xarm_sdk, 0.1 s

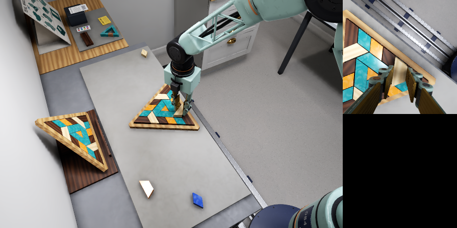R 749 -274 78, 0 0 -100, -97 26 0, 32. Base. Camera 582 345 926, 19 -55 -81, -95 -31 -1
arm.set_servo_cartesian([749.2, -273.9, 77.5, 179.9, 0.0, -104.9])
arm.set_gripper_position(155)
base.move(0.0, 0.0, 0.0)

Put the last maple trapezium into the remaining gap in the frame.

arm.set_servo_cartesian([749.2, -273.9, 72.5, 179.9, 0.0, -104.8])
arm.set_gripper_position(108)
